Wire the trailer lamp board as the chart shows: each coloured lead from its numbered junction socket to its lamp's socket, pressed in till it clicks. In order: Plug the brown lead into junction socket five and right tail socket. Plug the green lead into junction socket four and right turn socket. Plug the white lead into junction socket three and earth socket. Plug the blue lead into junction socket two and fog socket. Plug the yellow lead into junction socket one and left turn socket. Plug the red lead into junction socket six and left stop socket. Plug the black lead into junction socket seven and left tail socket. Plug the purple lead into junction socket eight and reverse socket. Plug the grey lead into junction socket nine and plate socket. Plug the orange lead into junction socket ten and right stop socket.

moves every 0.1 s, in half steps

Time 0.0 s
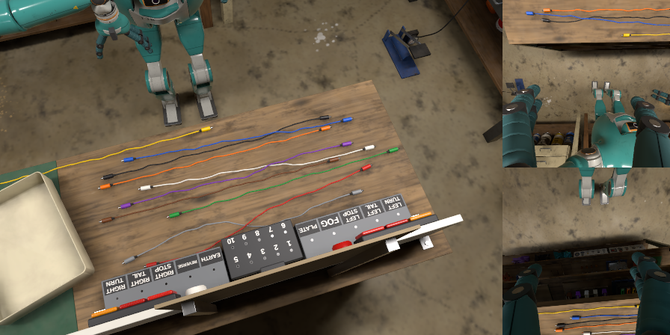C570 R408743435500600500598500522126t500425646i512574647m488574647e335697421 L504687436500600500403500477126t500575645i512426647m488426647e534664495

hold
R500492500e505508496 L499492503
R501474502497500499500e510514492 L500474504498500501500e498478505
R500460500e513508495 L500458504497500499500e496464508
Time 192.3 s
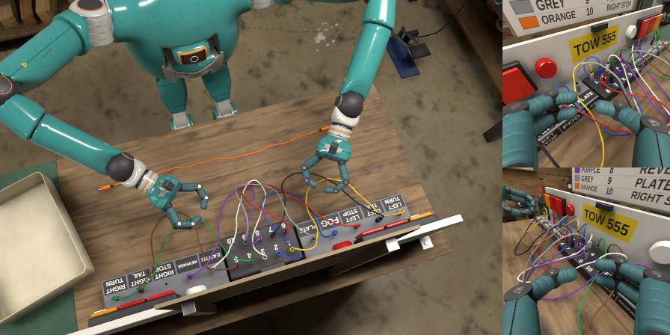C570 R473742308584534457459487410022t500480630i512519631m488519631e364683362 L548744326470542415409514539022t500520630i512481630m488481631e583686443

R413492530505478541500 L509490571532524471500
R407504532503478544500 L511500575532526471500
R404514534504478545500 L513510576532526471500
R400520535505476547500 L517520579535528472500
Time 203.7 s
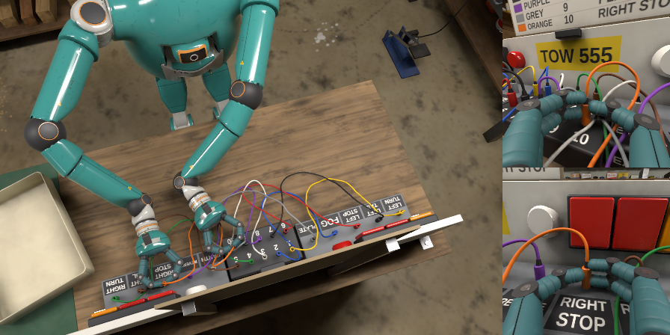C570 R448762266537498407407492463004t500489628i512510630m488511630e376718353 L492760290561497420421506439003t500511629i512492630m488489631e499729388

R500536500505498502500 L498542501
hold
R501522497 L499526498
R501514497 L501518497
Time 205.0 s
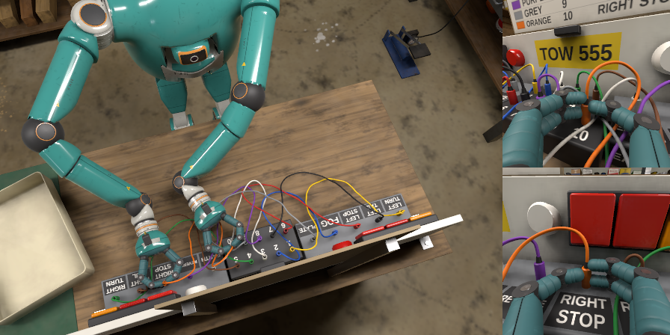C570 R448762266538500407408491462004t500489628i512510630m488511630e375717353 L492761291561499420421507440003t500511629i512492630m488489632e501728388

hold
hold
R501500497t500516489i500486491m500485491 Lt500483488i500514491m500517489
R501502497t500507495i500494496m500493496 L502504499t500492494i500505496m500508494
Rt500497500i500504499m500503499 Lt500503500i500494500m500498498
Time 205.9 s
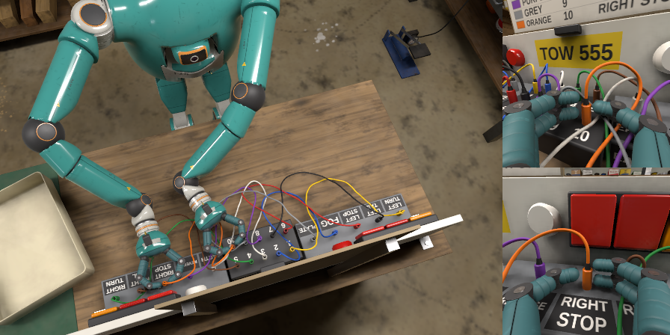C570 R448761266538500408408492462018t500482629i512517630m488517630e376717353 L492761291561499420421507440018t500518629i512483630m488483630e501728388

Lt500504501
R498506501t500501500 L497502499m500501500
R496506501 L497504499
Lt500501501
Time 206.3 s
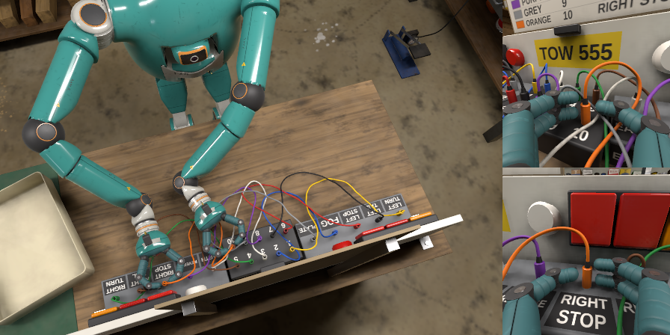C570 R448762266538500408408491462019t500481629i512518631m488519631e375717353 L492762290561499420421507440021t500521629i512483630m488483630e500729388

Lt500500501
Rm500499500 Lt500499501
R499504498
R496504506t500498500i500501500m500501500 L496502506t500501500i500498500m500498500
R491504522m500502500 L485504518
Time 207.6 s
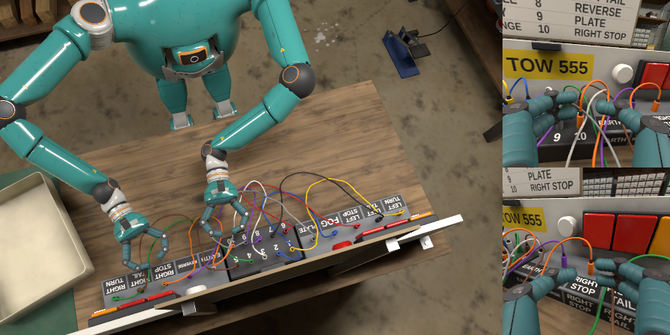C570 R441754280561514422422493438022t500480629i512519631m488520631e357704361 L489750298513504401401497487022t500520629i512481630m488481630e532710388

R483470530518472519500 L523458532495560517500
R484468532517472523500 L530458542497560516500
R483468536515472529500 L540462549502558512500
R481468541514472531500 L547472557508554504500
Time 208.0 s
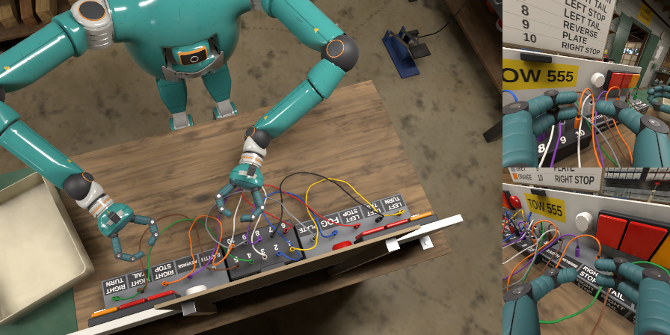C570 R438747287571535438438488422022t500480629i512519631m488519631e348695368 L494741308471503404405487528022t500520629i512481630m488481630e558701402

R482470543512472532500 L553482563512548491500e591468590
R480474544508472533500 L556494565516540479500
R479478546506474534500 L558500564518534468500
R479486546505474532500 L558504564519530459500
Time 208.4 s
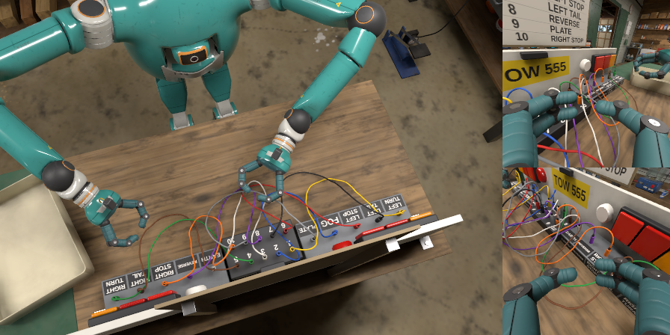C570 R433742298570555455459480411022t500480629i512519631m488519631e342689375 L505740322448521417415497553022t500520629i512481630m488481630e574694421

R477492547504474533500 L558500564519528454500
R475498548502476535500 L553498568522526451500
R478500549501476536500 L550494571522526449500
R476504550501478536500 L542494574522526449500
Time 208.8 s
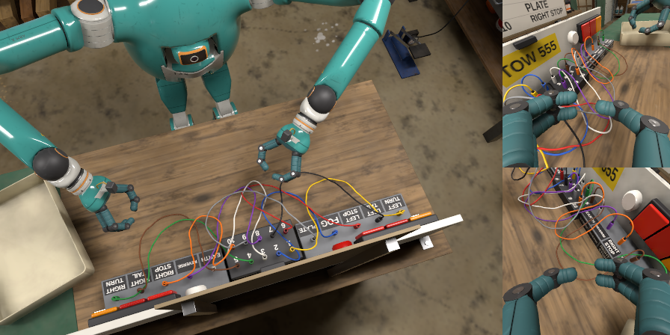C570 R428742309561572467482473406022t500480629i512519631m488519631e340687379 L516741338447552433429516569022t500520629i512481630m488481630e581686437

R476506550499478539500 L542498572521526447500
R479508553498478539500 L543502569521524447500
R479508553496482540500 L544508567522520445500
R480508550494484541500e505482502 L545512564524516444500
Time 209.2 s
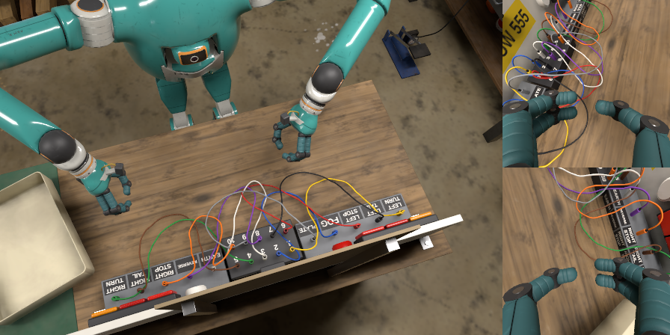C570 R422744320542587472504468405022t500480629i512519631m488519631e339684381 L525742353463579451451528582022t500520629i512481630m488481630e581679446

R481508547494486541500e508480499 L543514559522512445500
R484508544491488540500 L539518554520508446500
R486510537492490535500 L532518546517504449500
R490506531493492528500 L523514538513502455500e481472484
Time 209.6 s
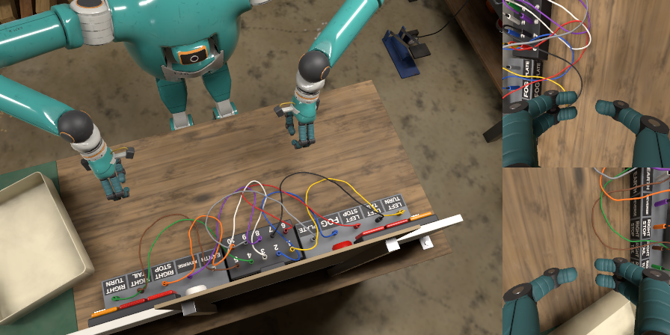C570 R419746329519593469521466409022t500480629i512519631m488519631e341681380 L534745365494593464466532589022t500520629i512481630m488481630e579673446

R493504526495494521500 L517510530508500465500e482474485
R494504519495496517500 L510506522505500475500
R498502511498498511500 L506504515502500482500
R500502504
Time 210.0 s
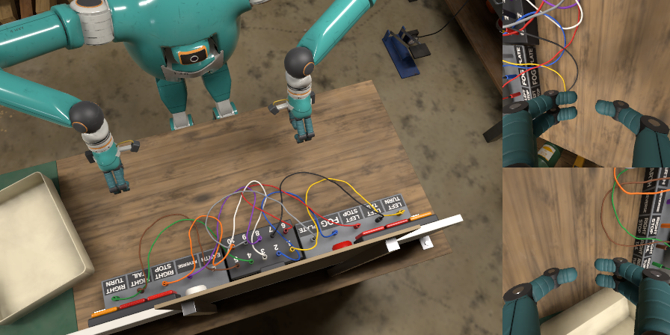C570 R417747332510594467527465410022t500480629i512519631m488519631e342680379 L536747369510594467472534590022t500520629i512481630m488481630e576669444

hold
hold
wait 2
L502500499
R503498501 L502498499
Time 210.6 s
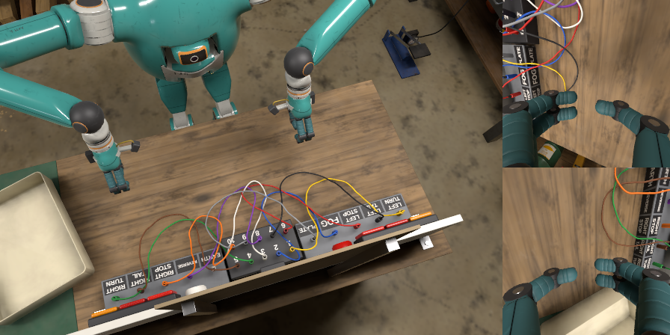C570 R417747332510594467527466410022t500480629i512519631m488519631e343680379 L537747369510594467472535590022t500520629i512481630m488481630e576669443

hold
hold
hold
hold
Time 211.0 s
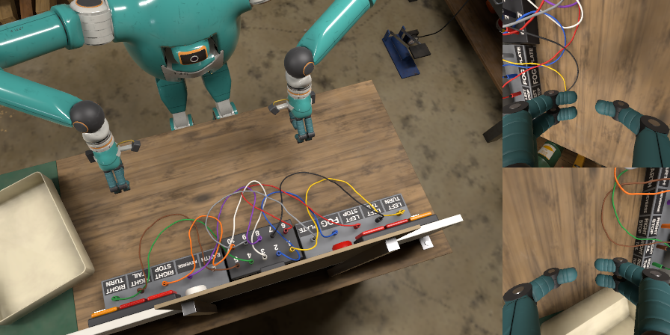C570 R418747333510594467527466410022t500480629i512519631m488519631e343680379 L537747369510594467472535590022t500520629i512481630m488481630e576669444

hold
hold
hold
hold
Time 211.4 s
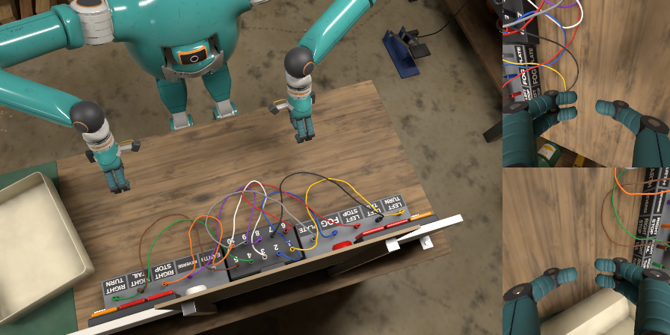C570 R418747333510594467527466410022t500480629i512519631m488519631e343680379 L537747369510594467472535590022t500520629i512481630m488481630e576669444

done
